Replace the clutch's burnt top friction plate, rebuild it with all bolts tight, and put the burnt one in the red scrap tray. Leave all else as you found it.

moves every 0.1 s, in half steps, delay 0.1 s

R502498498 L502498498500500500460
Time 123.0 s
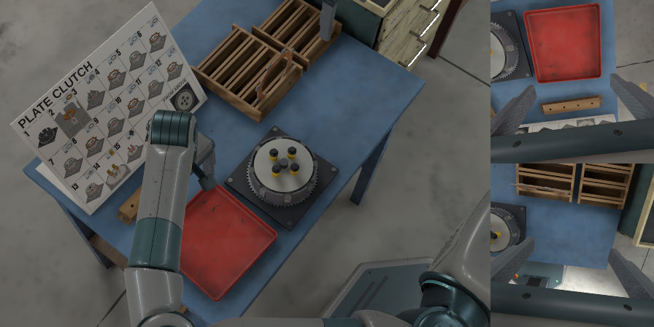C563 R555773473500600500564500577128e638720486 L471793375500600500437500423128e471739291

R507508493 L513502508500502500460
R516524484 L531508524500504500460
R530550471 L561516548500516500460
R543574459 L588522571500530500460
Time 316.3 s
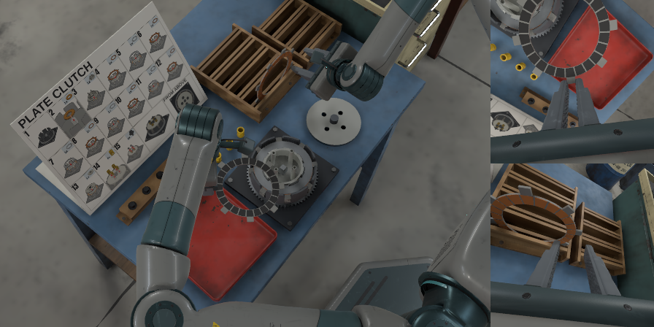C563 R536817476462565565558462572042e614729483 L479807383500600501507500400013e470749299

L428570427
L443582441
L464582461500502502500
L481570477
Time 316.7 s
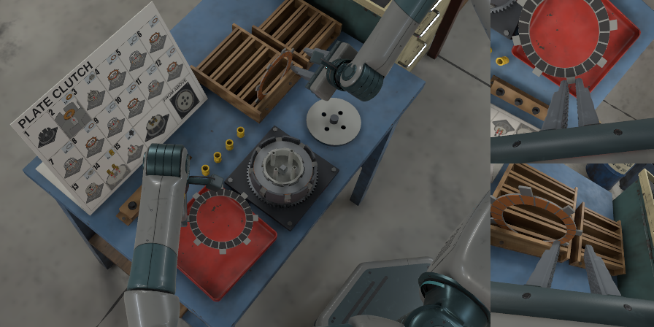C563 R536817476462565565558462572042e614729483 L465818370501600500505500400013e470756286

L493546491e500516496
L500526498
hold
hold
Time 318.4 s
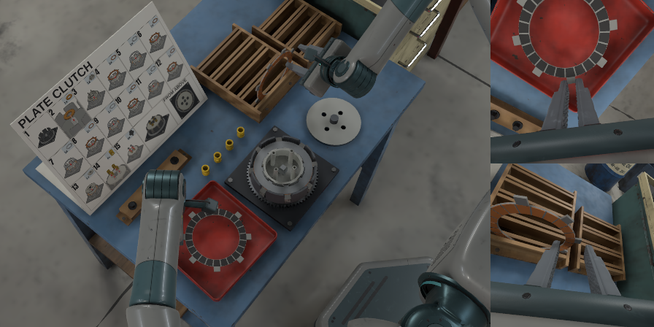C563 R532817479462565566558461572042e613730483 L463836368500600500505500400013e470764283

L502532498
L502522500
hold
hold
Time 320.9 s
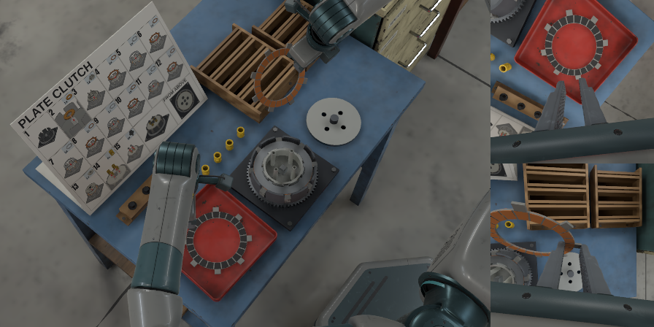C563 R535795456492596527577488563026e615714477 L471814371500600500505500400024e470754286

R517516395434538480500e478546513
R517520393434538480500e481560520
R517522393434538480500e489568525
R515524393434538480500e493578527
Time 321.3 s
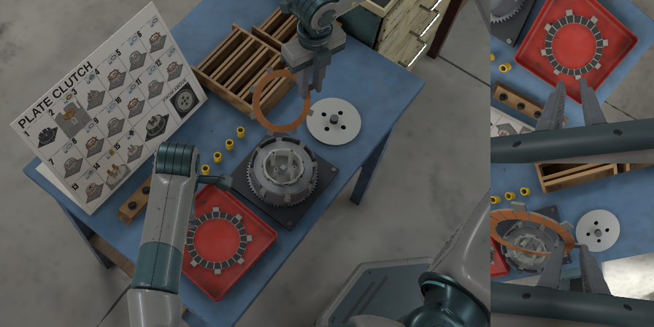C563 R538797438506599489588500547026e612721479 L471814371500600500505500400024e470754286

R513528393434538480500e500586530
R513538393434538480500e502598531
R511548397436538482500e506610531
R509566412444532483500e507612527
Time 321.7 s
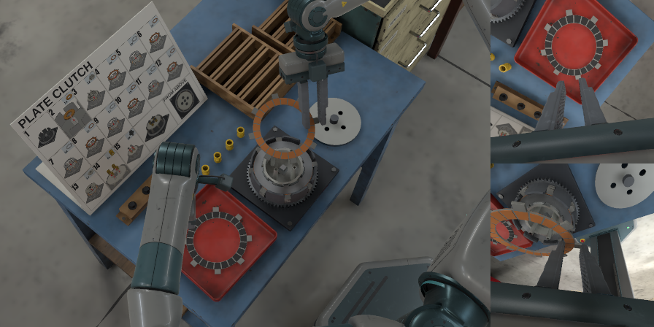C563 R540803420511586451597502526026e611733484 L471815371500600500505500400024e470754286

R508582433457526487500
R507586459473516493500
R504578480
R503552494
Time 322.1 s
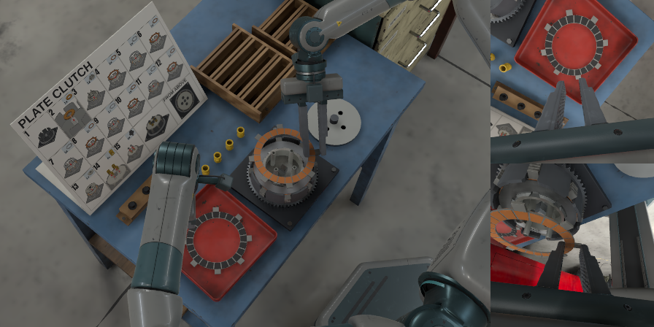C563 R541816409508571430599500512026e613751488 L471814371500600500505500400024e470754286

hold
hold
hold
hold
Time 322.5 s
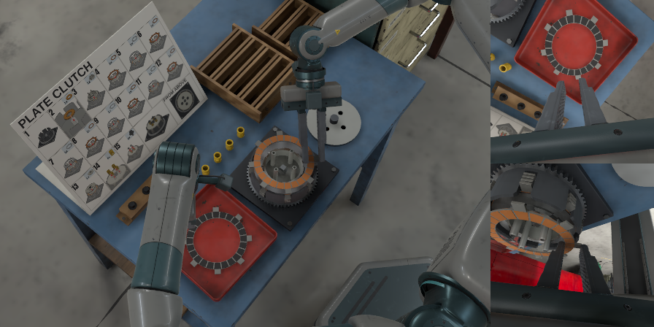C563 R541821409508571430599500511026e613756488 L471814371500600500505500400024e470754286

hold
R502498500501500494500
R502500500503500490500
R502504500
R500508498
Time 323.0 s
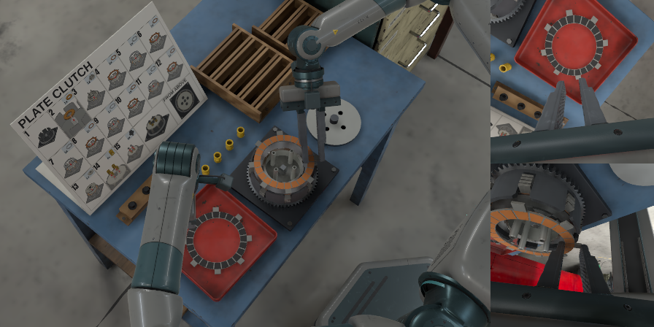C563 R541821409510571431599496511026e611755488 L471814371500600500505500400024e470754286

R502510498
R502512500
R502512500
R502512500
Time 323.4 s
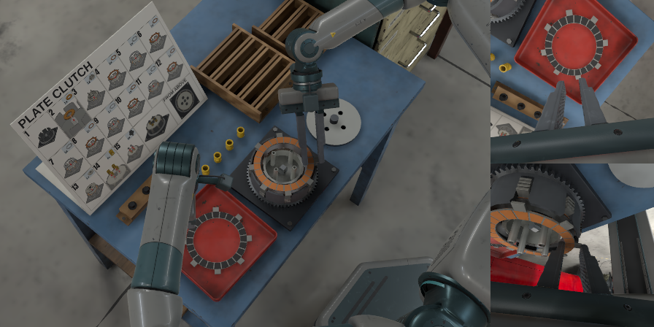C563 R540823409511571431599495511026e610756487 L471814371500600500505500400024e470754286

R502512500
R502512500500500500500
R502512500
R502510498
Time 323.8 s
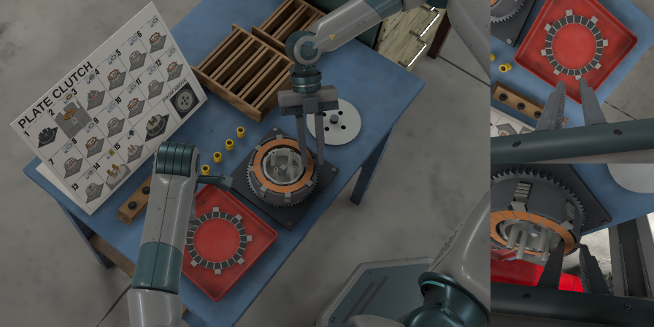C563 R540825409511571431599495511026e610757487 L471814371500600500505500400024e470754286

R502498500
hold
hold
hold
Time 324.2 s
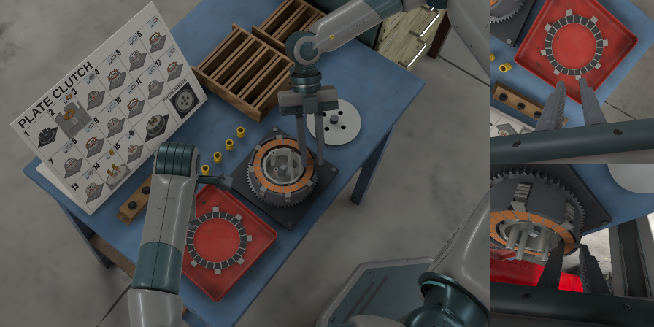C563 R540825409511571431599495511026e610758487 L471815371500600500505500400024e470755286

hold
hold
R502498498500500500510
R502498498500500500507
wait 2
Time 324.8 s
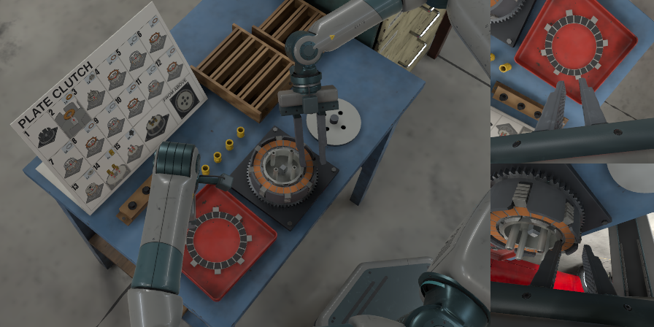C563 R540825409511571431599495511036e610758487 L471814371500600500505500400024e470754286

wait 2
R502484500
R502468500
R502452500
R505446505502500500500
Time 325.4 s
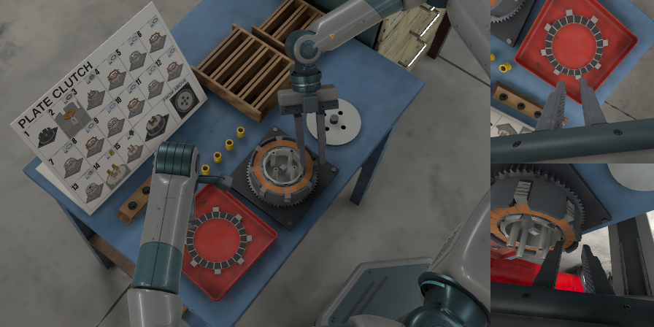C563 R540823409511571431599495511033e610757487 L471814371500600500505500400024e470754286

R516446530518500502500
R532452566539498507500e536410502
R551476607563498512500e554386501
R566506639581498514500e565384498
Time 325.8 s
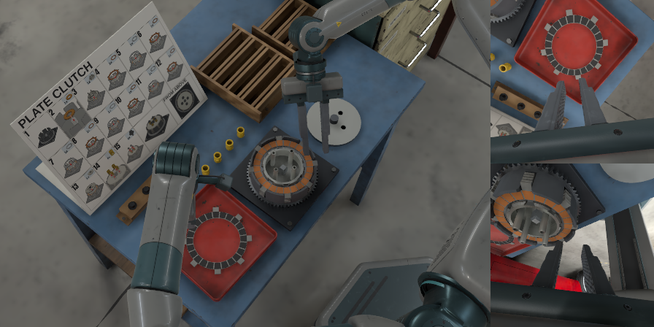C563 R542815413510577437599495511033e613748488 L471815371500600500505500400024e470754286

R570544652587498513500e561408497
R566568649585498512500e545436495
R550586615567498510500
R535586577545498508500
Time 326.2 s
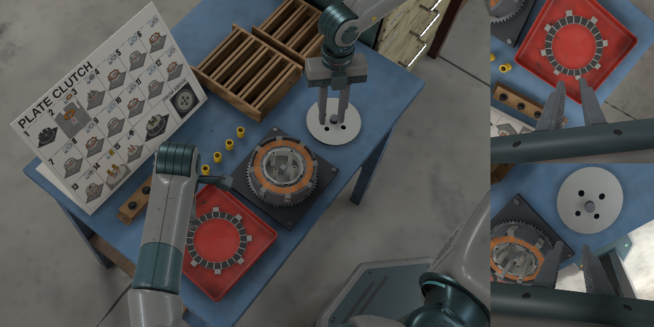C563 R552818434504596474599498510033e624731488 L471814371500600500505500400024e470754286

R517568538524498503500
R508542515
R503518504504500500500
hold
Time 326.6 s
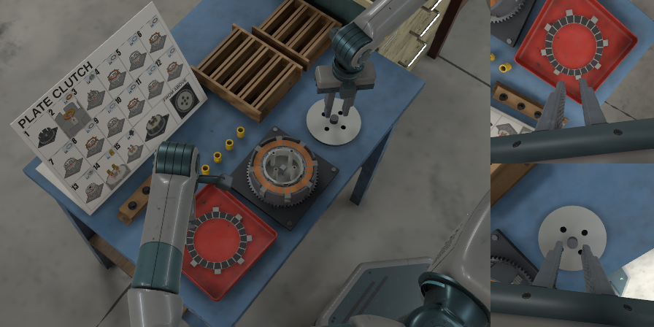C563 R557832447500600500599500511033e625733488 L471814371500600500505500400024e470755286

hold
hold
hold
R500508498
R502520498
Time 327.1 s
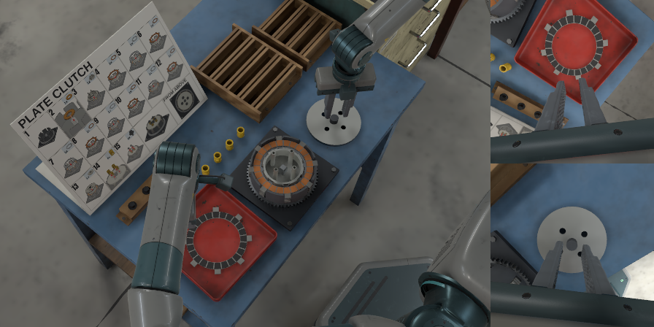C563 R557833447500600500599500511033e625733488 L471814371500600500505500400024e470755286

R502536498
R502544500e484524502
R502536500
hold
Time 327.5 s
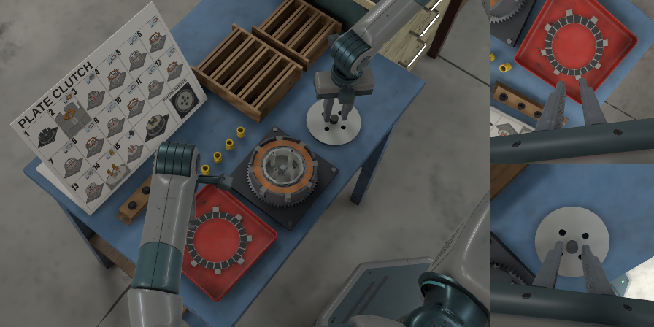C563 R557838447500600500599500511033e623736489 L471814371500600500505500400024e470755286

hold
R502498498
hold
R502498498500500500467
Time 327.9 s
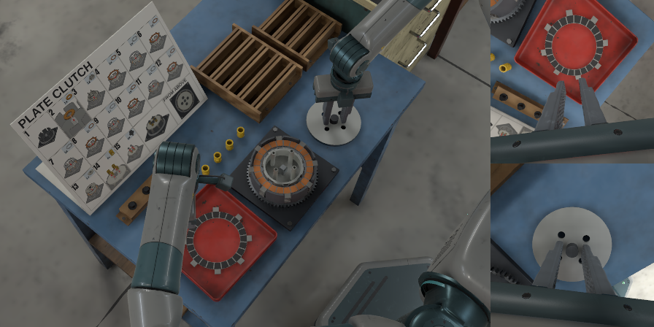C563 R557840447500600500599500511033e623737489 L471814371500600500505500400024e470754286

hold
hold
R502498500
R502494500
R502478500
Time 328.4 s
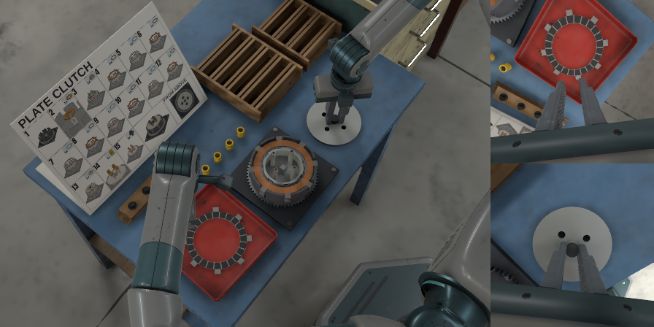C563 R557840447500600500599500511020e623737489 L471814371500600500505500400024e470754286

R500456500
R497426496
R492400487
R477382471e491432475
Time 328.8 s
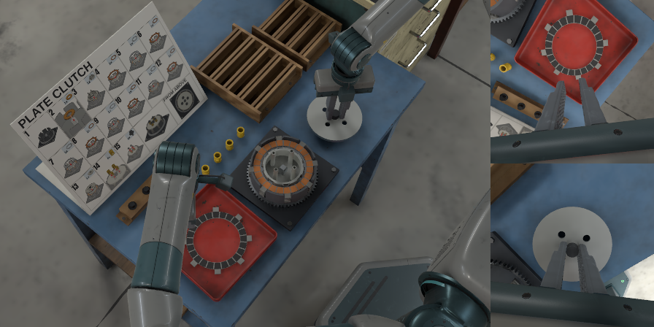C563 R557833447500600500599500511020e624734488 L471814371500600500505500400024e470754286

R460376451e466426464
R438390428e434430450
R424410410e410444443
R412438397e391460434
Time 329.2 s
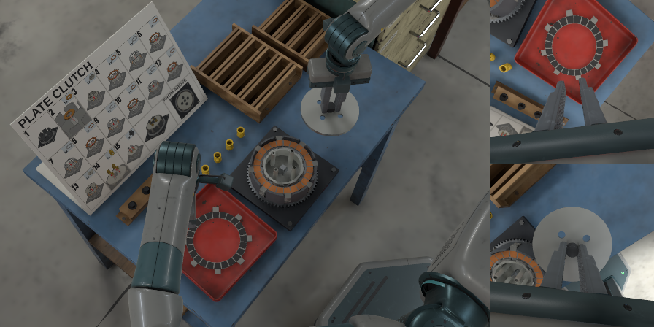C563 R550813439500600500599500511020e620722483 L471814371500600500505500400024e470754286

R407462390e380474427
R403488387e374492424
R407510390e377506422
R423530408
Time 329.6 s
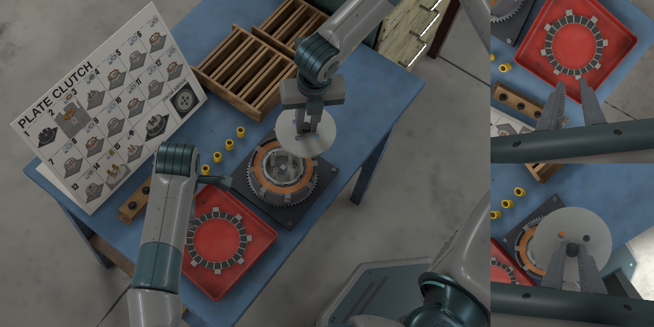C563 R533807420501600500599499511020e601716471 L471814371500600500505500400024e470754286

R444540433
R468536464
R488522486
hold
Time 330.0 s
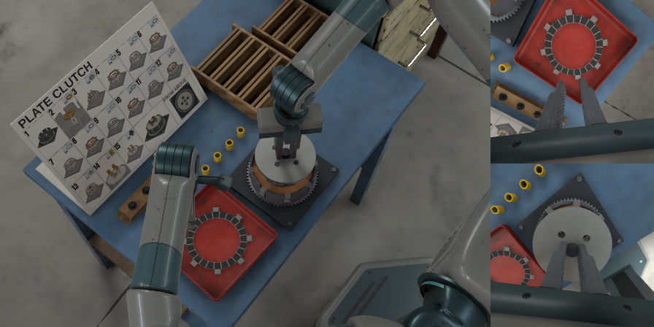C563 R524814409501600500599499511020e586719461 L471815371500600500505500400024e470754287

hold
hold
hold
R504500500
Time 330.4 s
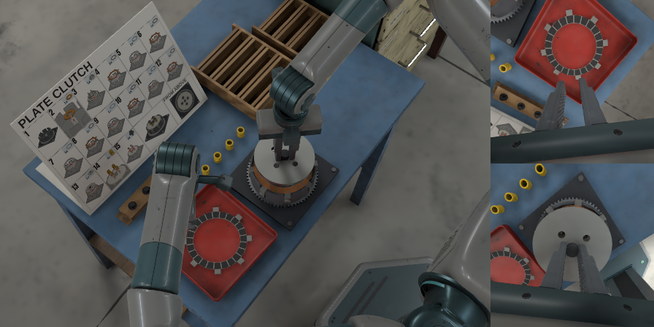C563 R523814409500600500599500511020e585720461 L471814371500600500505500400024e470754286

R504504500
R504508500
R504510500
R504510499
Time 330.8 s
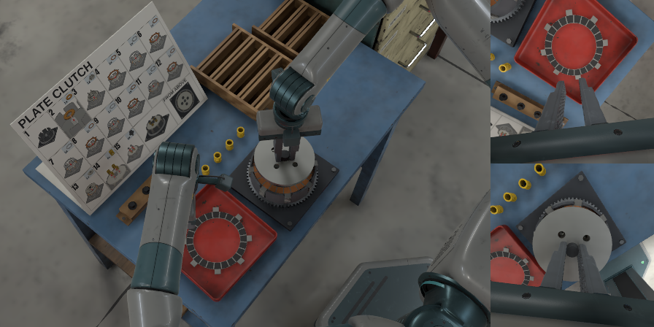C563 R523816409500600500599500511020e585721461 L471814371500600500505500400024e470754286

R504510499
R502510498
R502512500
R502512500
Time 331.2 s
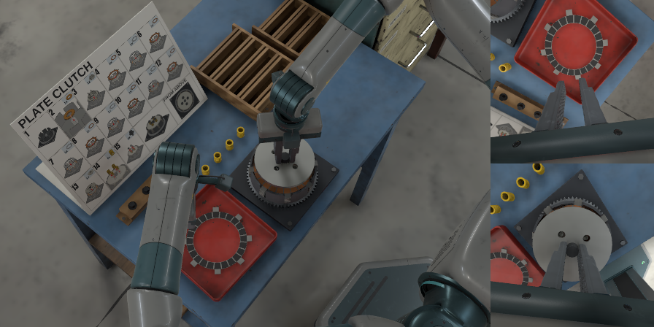C563 R524818409500600500599500511020e584722461 L471814371500600500505500400024e470754286

R502512500
R504510500
R504510500
R504510500
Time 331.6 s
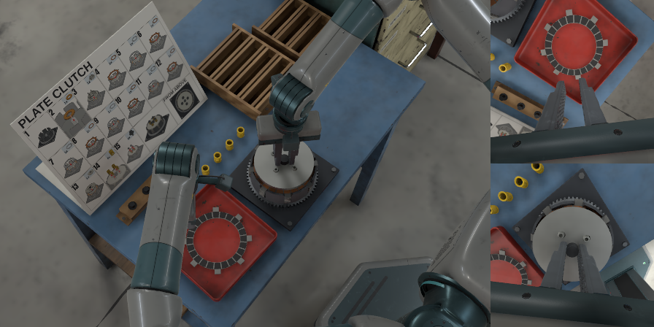C563 R524821409500600500599500511020e584723461 L471814371500600500505500400024e470754286

R502510500
R502510500
R502510500
R502510500
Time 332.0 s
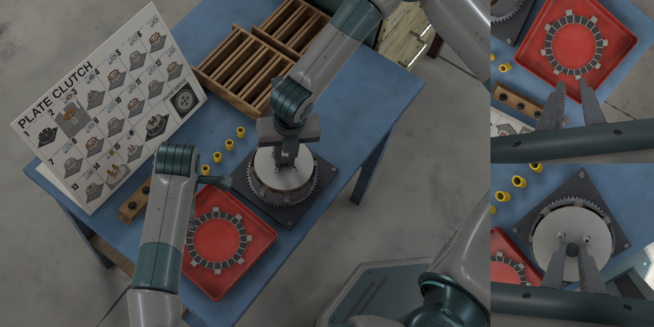C563 R524823409500600500599500511020e583725462 L471814371500600500505500400024e470754286

R504512500
R504508500
R504504500
R502496500
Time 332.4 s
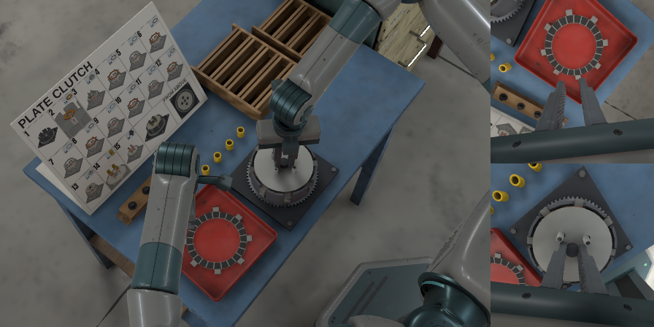C563 R524825409500600500599500511020e583726462 L471814371500600500505500400024e470754286

hold
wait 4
R504498500500500500510
hold
hold
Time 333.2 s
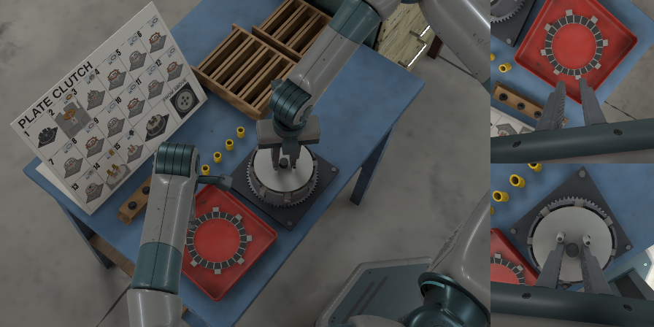C563 R523825409500600500599500511029e583726462 L471814371500600500505500400024e470754286

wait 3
R502472498 L506506519500496500504
R506444503 L509514541500492500500
R518422518 L515524576500476500500
R539420543 L520530601500460500500
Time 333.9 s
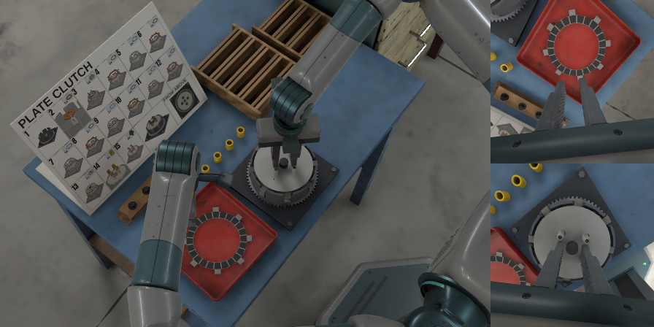C563 R524821409500600500599500511030e584724462 L471816374501600500507500400024e469755289

R564428572e587464549 L523536622500440502500
R583442595500500500530e609472564 L525540628500426502500
R596454608e622484569 L523542628500414502500
R601464613e630496570 L521546621502412502500
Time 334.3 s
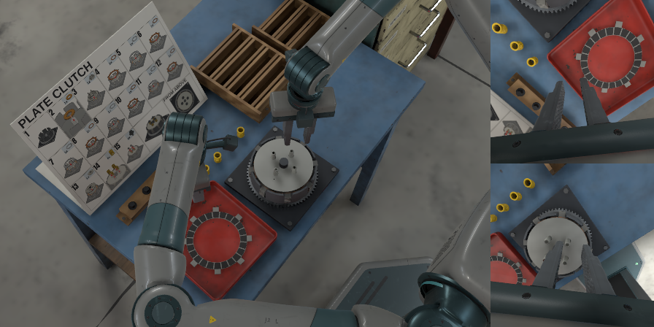C563 R532809419500600500599500511048e597717469 L474822392501600499536499407028e470757308

R601470613e635504565 L518550599502424502500
R601472613e636508557 L514552570502444502500
R601474613e637516551 L508538537502466500500
R601472613e638520543 L504524515
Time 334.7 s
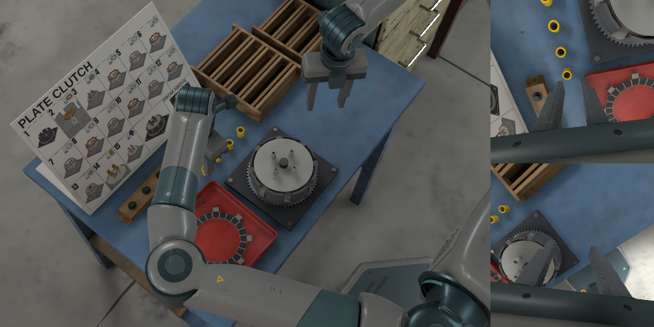C563 R549804439500600500599501511060e621717481 L477830410500600499573499432028e473761326

R599474611e633524534
R594472604e626526525
R576476584e595522516 L500498498
R555480561e566516508
